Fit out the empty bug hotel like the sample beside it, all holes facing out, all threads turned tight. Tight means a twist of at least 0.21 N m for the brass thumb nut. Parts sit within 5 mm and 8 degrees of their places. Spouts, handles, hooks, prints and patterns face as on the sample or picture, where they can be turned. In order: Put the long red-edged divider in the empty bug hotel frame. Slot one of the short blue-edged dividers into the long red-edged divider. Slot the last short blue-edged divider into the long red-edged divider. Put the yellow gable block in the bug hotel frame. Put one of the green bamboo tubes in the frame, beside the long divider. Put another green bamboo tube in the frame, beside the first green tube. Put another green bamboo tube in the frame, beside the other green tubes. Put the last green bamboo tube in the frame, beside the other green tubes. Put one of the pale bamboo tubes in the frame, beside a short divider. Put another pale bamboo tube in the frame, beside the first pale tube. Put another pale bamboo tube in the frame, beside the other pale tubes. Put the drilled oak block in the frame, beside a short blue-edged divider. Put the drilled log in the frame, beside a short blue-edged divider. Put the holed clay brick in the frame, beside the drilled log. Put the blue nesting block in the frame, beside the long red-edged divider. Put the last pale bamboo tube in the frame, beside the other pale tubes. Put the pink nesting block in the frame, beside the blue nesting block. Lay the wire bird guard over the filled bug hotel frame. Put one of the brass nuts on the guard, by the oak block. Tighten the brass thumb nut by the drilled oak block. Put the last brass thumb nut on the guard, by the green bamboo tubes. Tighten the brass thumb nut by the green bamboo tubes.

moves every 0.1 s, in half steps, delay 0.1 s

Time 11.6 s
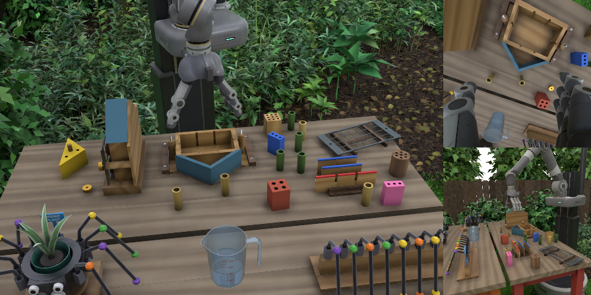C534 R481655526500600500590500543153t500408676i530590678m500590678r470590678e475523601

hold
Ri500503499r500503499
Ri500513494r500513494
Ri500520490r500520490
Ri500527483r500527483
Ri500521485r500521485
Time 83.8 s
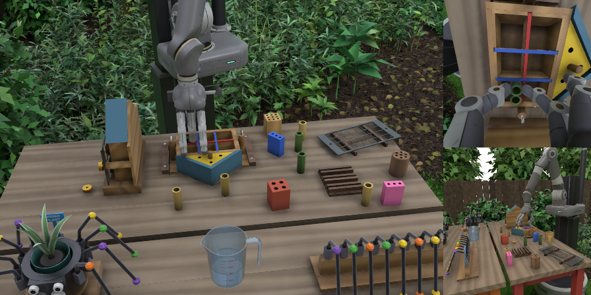C534 R469696563501600495510495401019t500477675i530596676m500518677r470594676e487541611

hold
hold
Rt500507498i500499500m500490497
Rt500502499i500499500m500497499
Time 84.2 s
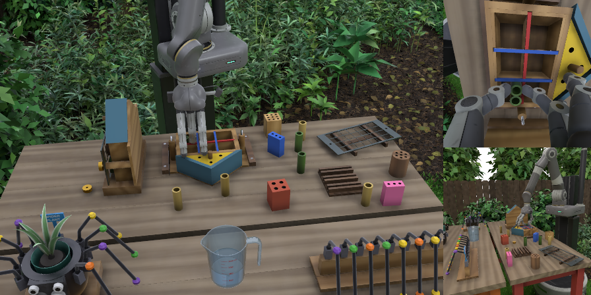C534 R469696563501600495510495401019t500477675i530596676m500518677r470594676e487541611

Rt500499500i500501500m500501500
Rt500498500i500501500m500502500
Rt500497500m500503500
Rt500497500
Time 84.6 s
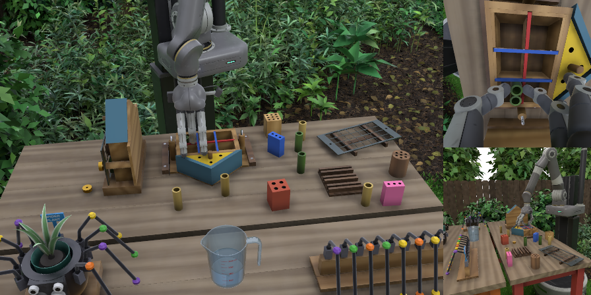C534 R469696563501600495510495401024t500475676i530596676m500521678r470594676e487541611

Ri500503498m500503500r500504498
R500494500t500495500i500515491m500507500r500515492
R502482499t500492500i500521487m500510500r500517491
R504470499i500516490r500516490
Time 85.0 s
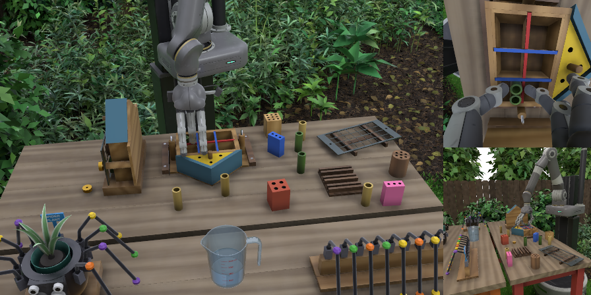C534 R469694562501600495510495401035t500469676i530609669m500528678r470607670e487540613

R511468498t500495500i500514490m500505500r500514490
R522472493i500509492r500512491
R539480486i500507494
R557484482500498500500r500505496
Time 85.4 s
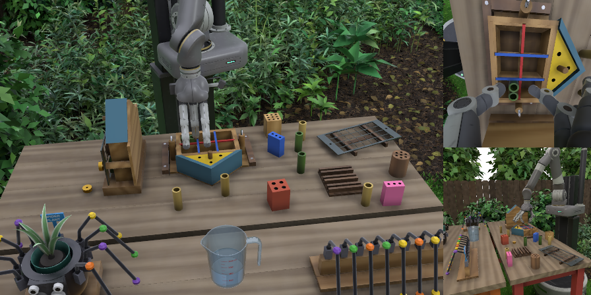C534 R474688561501600495510495401045t500465676i530622659m500533678r470622659e487538620

R577486476500496500500
R591486474
R594486472500496500500e543510508
R594488472e545512506
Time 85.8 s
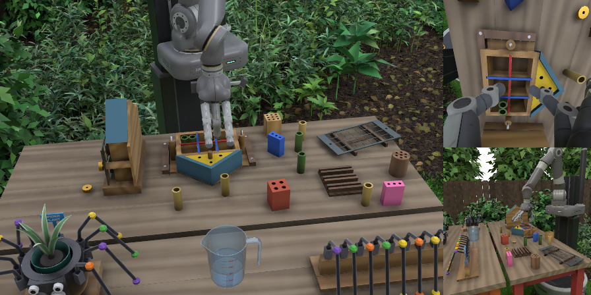C534 R493685555500600495512495401045t500465676i530625657m500533678r470624657e495540622

R592490473499498498500e543514500
R591494471499496498500
R591502471499496498500
R592510473
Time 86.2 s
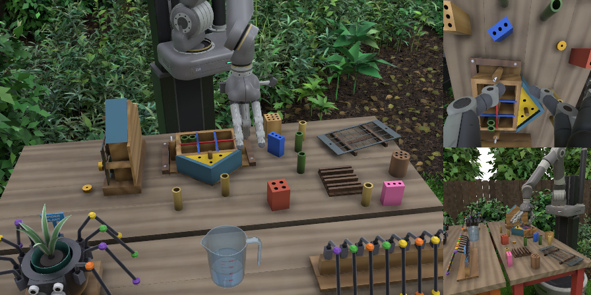C534 R513684549501600494515494401045t500465676i530625657m500533678r470624657e506544621

R592514473499496498500
R591514471
R592514473499498498500
R591516474497496499500
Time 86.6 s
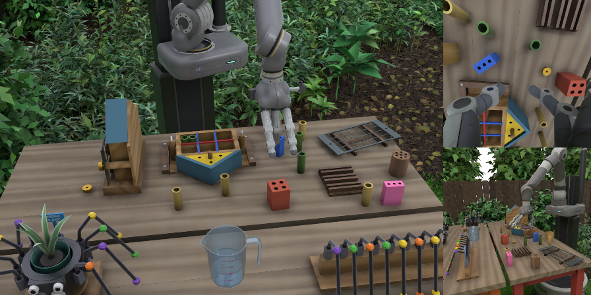C534 R534687543501600494516494402045t500465676i530625657m500533678r470624657e517551618

R582514475
R569510478499498498500
R551508483
R531506489
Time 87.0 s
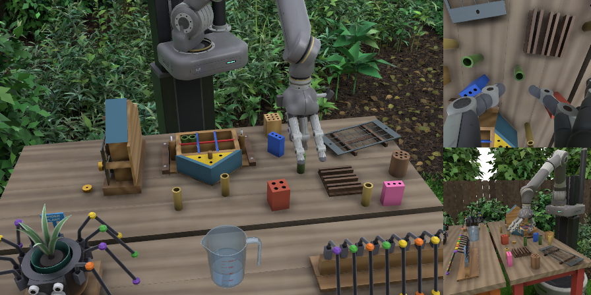C534 R550690538500600494518494402045t500465676i530625657m500533678r470624657e526558615

R514502496
R502498499499498498500
hold
hold
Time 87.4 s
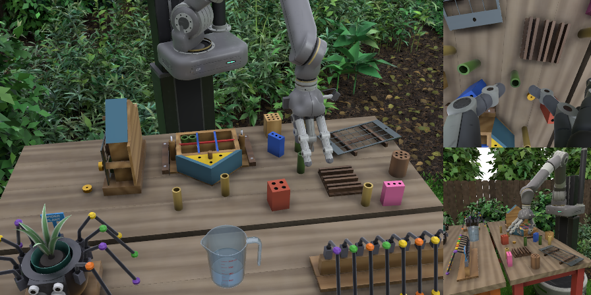C534 R552690537501600493519493402045t500465676i530625657m500533678r470624657e527559615

R500516500t500505500m500495500
R500532500499502498500
R498532501t500505500m500495500e514516493
R498526501t500505500m500495500
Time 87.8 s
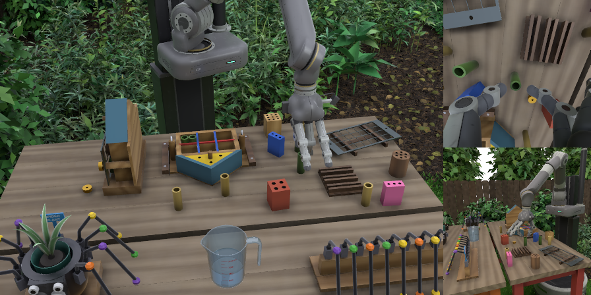C534 R552695537502600493518493402036t500469676i530625657m500528678r470624657e528561613

R498520501t500505500m500495500
R499514498t500505500m500495500
R500506500t500505500m500495500
R501502502t500505500m500495500
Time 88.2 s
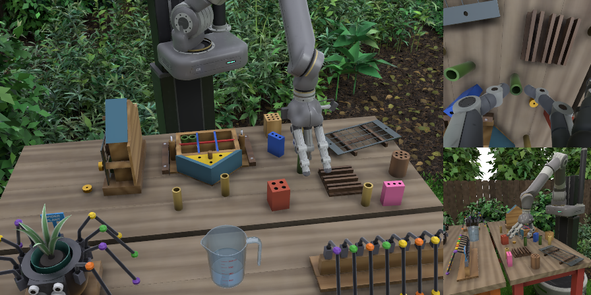C534 R552698537502600493518493402025t500475676i530625657m500522678r470624657e530563612

Rt500505500m500495500
Rt500499500m500499500
Rt500503499i500498502m500494498r500499501
Rt500506497i500493506m500488495r500493506
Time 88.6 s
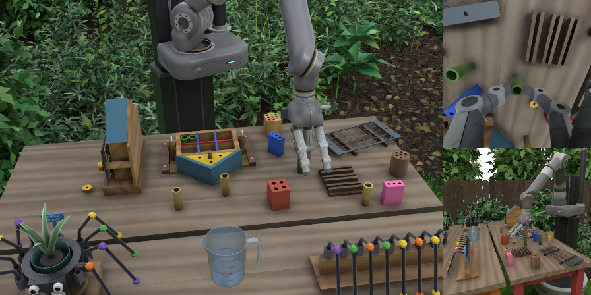C534 R552699537502600493518493402021t500476676i530624657m500520678r470624657e530563612

R500498500t500510496i500493506m500485494
R496488501500498500500t500509497i500492506m500487495r500492506
R492474503500496500500t500509497i500492506m500487495r500492506
R483468507500492500500i500492506r500492506
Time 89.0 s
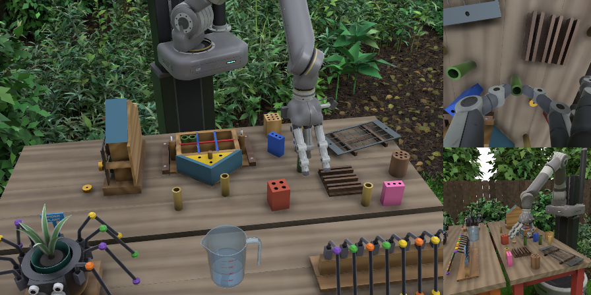C534 R551696538502600493520493402019t500477675i530615665m500519677r470615665e528561613

R471470510500486500500i500492505r500492505
R451468516500476500500i500492505r500492505
R427468524501466502500i500492505r500492505
R416466529501460502500i500492505r500492505
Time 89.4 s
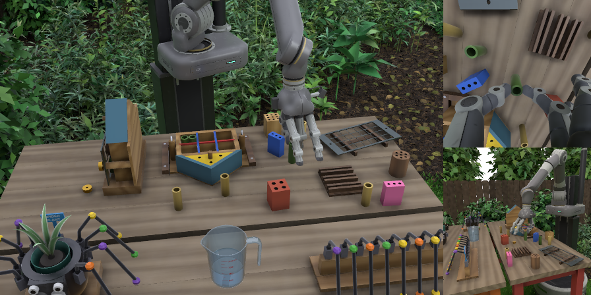C534 R540689541503600493537492408019t500477675i530605671m500519677r470605672e518552615

R415466532500458500500
R415466532500458500500
R413466531501458502500
R414466530501458502500
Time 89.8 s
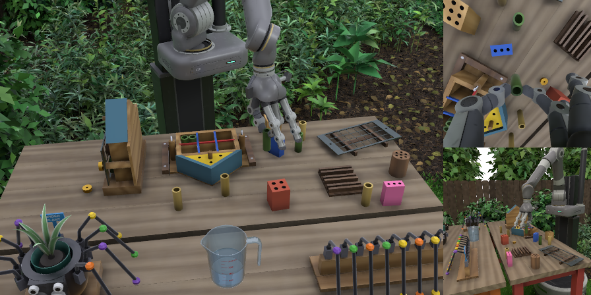C534 R521681548506600494565492425019t500477675i530599675m500519677r470599675e499542620

R414468530501458502500
R414476530501460502500
R416486529502460503500
R418494528502460503500
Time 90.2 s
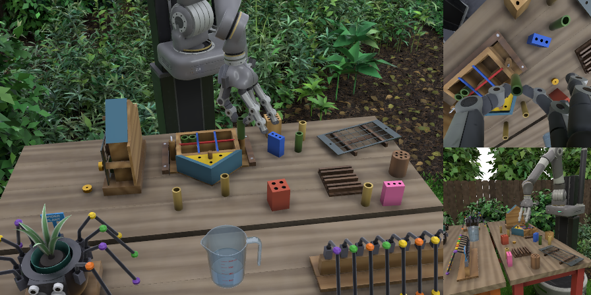C534 R502676555507600496586492450019t500477675i530599675m500519677r470599675e484536626

R416498529501460502500
R413500531501458502500
R413500531501458502500
R416500529501458502500
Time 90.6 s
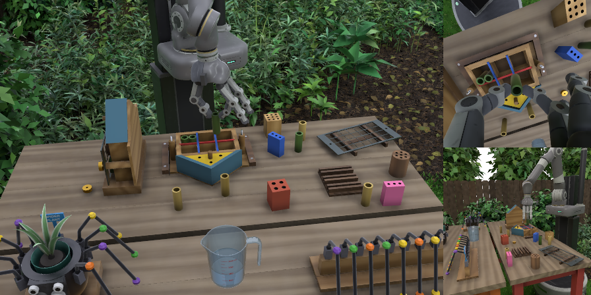C534 R483675562508600498598492480019t500477675i530599675m500519677r470599675e474534631

R418500528501460502500
R432504523501468502500
R452506517501476502500
R469512511501484502500
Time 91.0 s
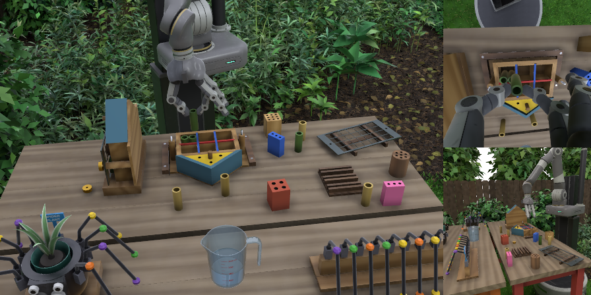C534 R468676568508600500600492506019t500477675i530599675m500519677r470599675e470534633

R478514507501490502500
R488508503
R497502499
hold
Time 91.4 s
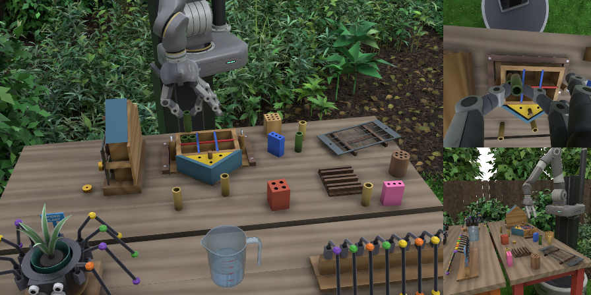C534 R465678569507600501599493510019t500477675i530599675m500519677r470599675e471534631

hold
hold
R500510500501498502500
R500520500
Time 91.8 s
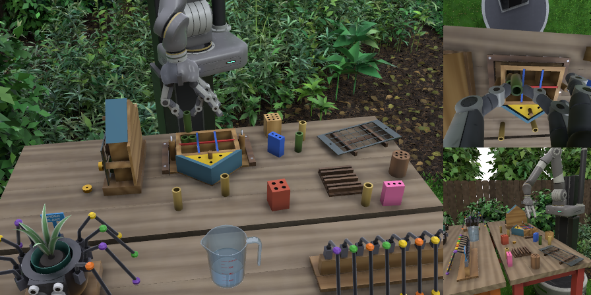C534 R465679569507600502599493511019t500477675i530599675m500519677r470599675e471534630

R499530498
R500538500
R504544502
R509544503e526514456
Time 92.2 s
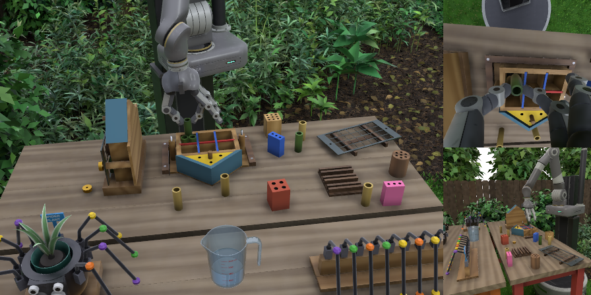C534 R465687569506600502599493511019t500477675i530599675m500519677r470599675e476536621

R512540504
R512536504
R507528503
R503518501
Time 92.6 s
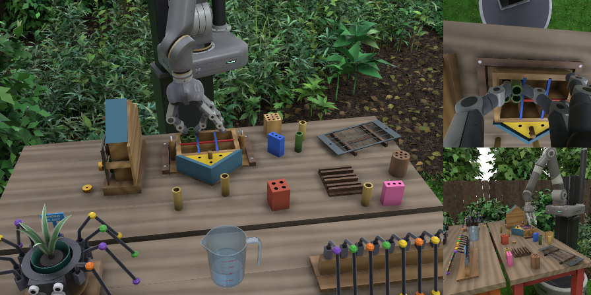C534 R468695569506600502599494511019t500477675i530599675m500519677r470599675e480540613

R503508501
hold
hold
Rt500507498m500490497
R500500500500502500500t500502499m500497499
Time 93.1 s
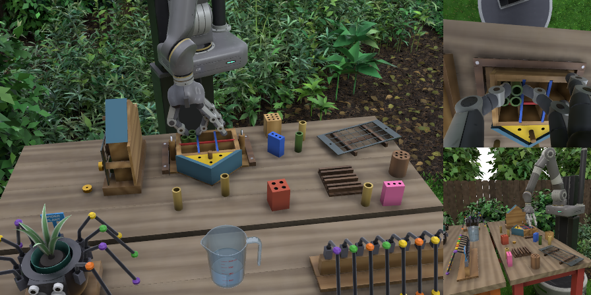C534 R468696569506600502599493511019t500477675i530599675m500519677r470599675e480540612

Rt500499500m500501500
Rt500498500m500502500
Rt500497500m500503500
Rt500497500
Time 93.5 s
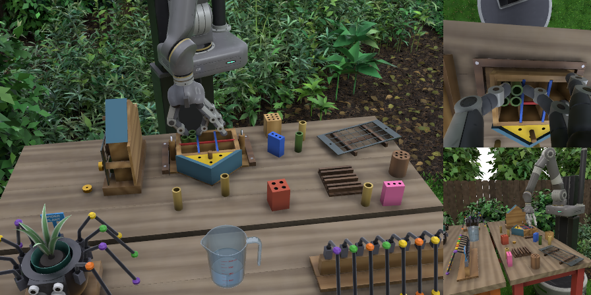C534 R468696569506600502599493510023t500475675i530599675m500521678r470599675e480540612

R500496500t500497500i500503498m500504500r500503498
R500484500i500514491r500514492
R503470501t500498500i500515490m500503500r500519487
R510466501i500516489r500516488
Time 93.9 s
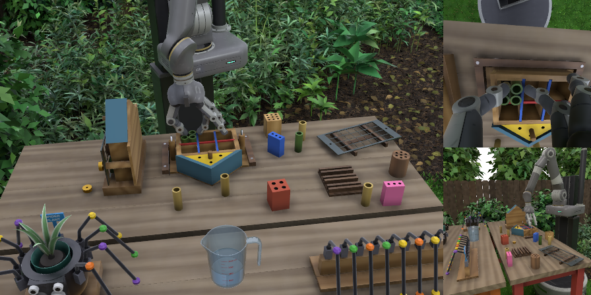C534 R468694569506600502599493510030t500472675i530607670m500525678r470609670e479538616

R523468499500502500500i500513490r500510492
R547474498500504500500i500510492m500501500
R570480497500504500500r500506495
R590486496500504500500r500505496
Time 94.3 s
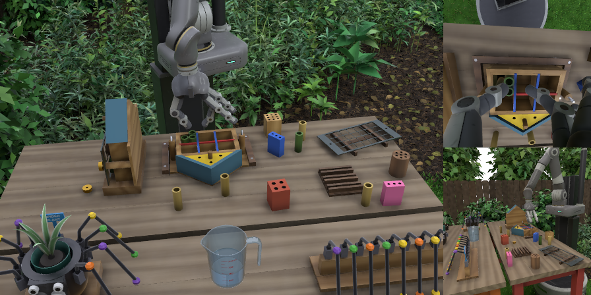C534 R476687569507600501599493508032t500471675i530623659m500527678r470620661e479536624

R604488494500506500500r500504496
R608488496500506500500
R609490498499506498500r500503497
R609492498499506498500r500505496
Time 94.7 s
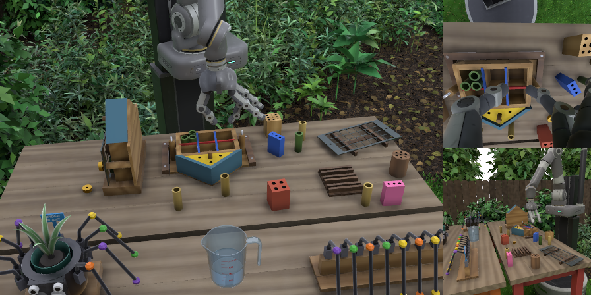C534 R499684568506600501600494504032t500471675i530624658m500527678r470621660e485536626

R608496496501506497500e546510501
R605504496501506497500r500502498
R606510497499506498500
R606516497499506498500
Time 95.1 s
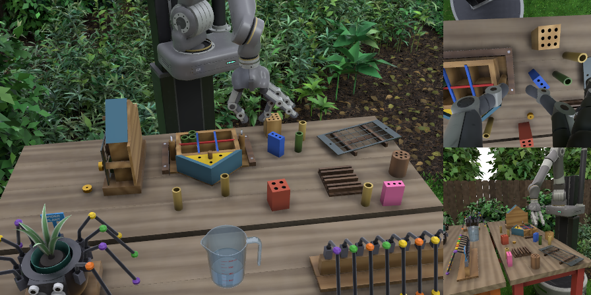C534 R523685567506600500600494499032t500471675i530624657m500527678r470625657e497540625

R605518496499506498500
R597518494499506498500
R584516497499506498500
R564512499
